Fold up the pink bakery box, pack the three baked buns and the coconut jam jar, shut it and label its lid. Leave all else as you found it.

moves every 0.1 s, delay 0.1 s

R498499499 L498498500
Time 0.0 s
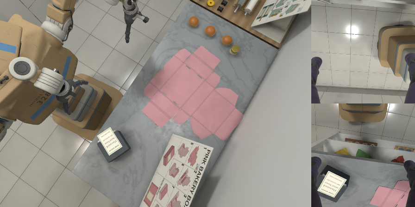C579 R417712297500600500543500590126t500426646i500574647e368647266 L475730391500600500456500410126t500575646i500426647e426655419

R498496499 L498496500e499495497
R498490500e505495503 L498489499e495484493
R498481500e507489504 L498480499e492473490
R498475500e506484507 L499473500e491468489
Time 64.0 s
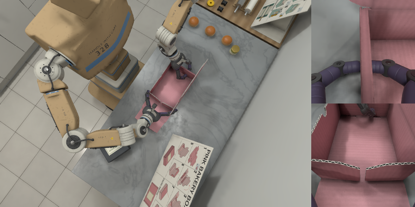C579 R510756303548554569582500443126t500412637i500588638e421708252 L546764340553574458443494418005t500512628i500490629e536679402

Rt500503502i500490505 L499515500
Rt500508504i500483507
Rt500509504i500483507
R499499501t500508504i500487506
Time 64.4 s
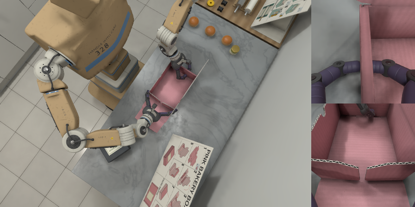C579 R510756302548553569582500443126t500413638i500586639e421708252 L546764340552575459443494418005t500512628i500490629e536679403

Rt500508504i500486506
Rt500509505i500484507
Rt500508504
Rt500507503i500485506
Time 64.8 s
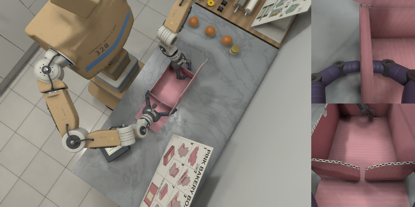C579 R510756302548553569582500443126t500415639i500584640e421708252 L546764340552575459443494418005t500512628i500490629e536679403

Rt500503502i500490505
Rt500499500i500495503 Lt500495498i500512494
Ri500496502 L499512500t500491495i500518489
Rt500499499i500498501 L499511500i500519488
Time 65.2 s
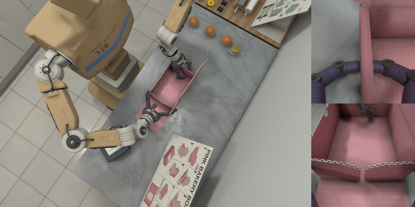C579 R510756302548553569582500443126t500414639i500585640e421708252 L546764340552575459443494418005t500512628i500490629e536679403

Rt500499499i500499501 L499509500t500489494i500520487
Rt500499499i500499500 L499507500
L499506500
Ri500499500 L500505500i500521487
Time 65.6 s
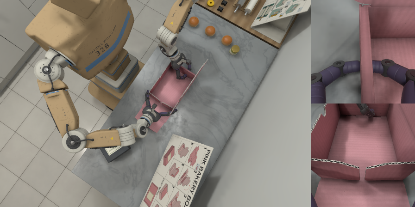C579 R510756302548554569582500443126t500412637i500586639e421708252 L546764340552575459443494418004t500511628i500490630e536679403

Rt500503502i500495503 L500507500
Rt500507503i500490505 L500509500
Rt500511505i500482508 L500510499
Rt500509504i500483507 L500511499
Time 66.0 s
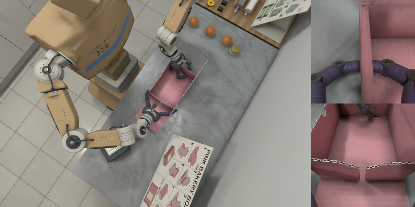C579 R510756302548554569582500443126t500414638i500586639e420708252 L546764340552575459443494418004t500511628i500490630e536679403

Rt500507504i500485506
Rt500505503i500487506
Ri500488505
Rt500504502i500490504
Rt500501501i500495503 L500511500t500490494i500519488
Rt500500501i500497502 L500512500t500492495i500517490
R500499502t500501500 L500513500t500493496i500515491
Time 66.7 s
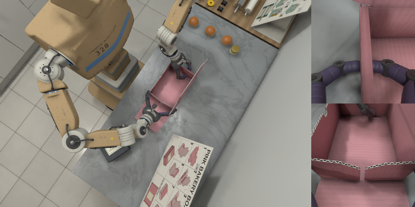C579 R510756302548553569582500443126t500415639i500584640e421708252 L546764340552575459443494418004t500511628i500490630e536679403

Rt500500499i500498501 L500514500t500494497i500514492
Ri500499500 Li500513493
Rt500499499 Lt500495498
Rt500502502i500495503 Li500512494
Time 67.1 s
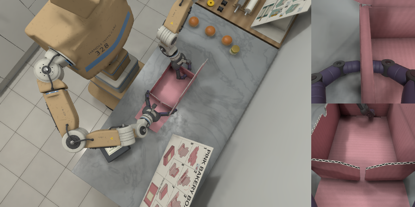C579 R510756302548554569582500443126t500413638i500586639e421708252 L546764340552575459443494418005t500511628i500490629e536679403

Rt500506504i500488506
Rt500510506i500482508
Rt500508504i500486506
Rt500506503i500490505
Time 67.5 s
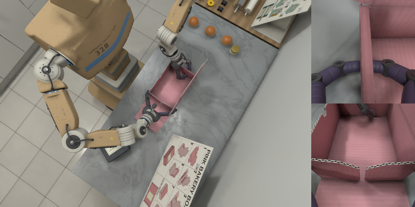C579 R510756302548553569582500443126t500414639i500584640e421708252 L546764340552575459443494418005t500511628i500490629e536679403

Rt500503501i500494503 Lt500496498i500511495
Rt500501501i500496502 L499513500t500497498i500509496
Rt500501500i500498501 L499511500t500499500i500503499
Rt500499500i500500499 L500509500t500501500i500499500
Rt500498498i500502498 L500505500t500502500i500498500
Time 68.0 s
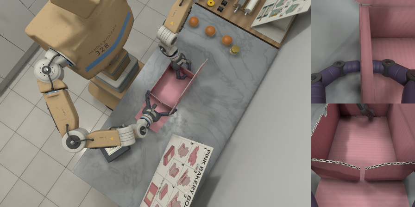C579 R510756302548553569582500443126t500414639i500585640e421708252 L546764340551575459443494418006t500512628i500490630e536679403

L500503500
L500501500
L500501500
hold
